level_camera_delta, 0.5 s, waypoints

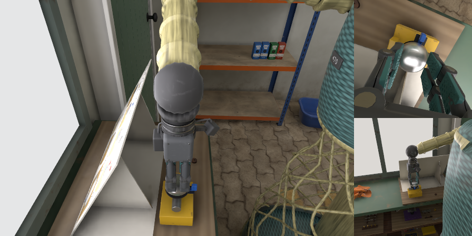R 1 440 355, -1 100 0, 2 0 -100, 42. Camera 580, 0 61 79, 100 0 0

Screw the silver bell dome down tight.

R499501500501390500488
